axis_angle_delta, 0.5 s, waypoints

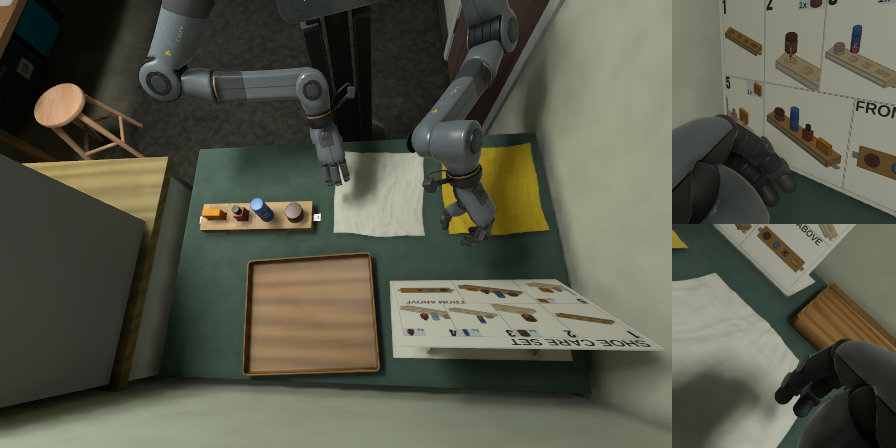R 372 -86 75, 1 2 -100, 100 0 1, 64, tips 16 6 124, 27 87 125, 6 87 124, -16 87 121. L 637 138 136, 16 -27 -95, -74 -67 6, 36, tips 17 -20 124, 26 -73 125, 6 -73 125, -15 -73 121. Base. Camera 800 -90 827, -33 -5 -94, 19 97 -12

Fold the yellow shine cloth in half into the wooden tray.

right position: 0.0 0.0 0.0; gripper: 6.4; thumb: 0.0 0.0 0.0; index: 0.0 0.0 0.0; middle: 0.0 0.0 0.0; ring: 0.0 0.0 0.0
left position: -0.1 -0.1 0.0; rotation: 0.43 -0.87 0.24 0.1; thumb: 0.0 0.0 0.0; index: 0.0 -0.1 0.0; middle: 0.0 0.0 0.0; ring: 0.0 0.0 0.0
base: 0.4 0.1 14.2
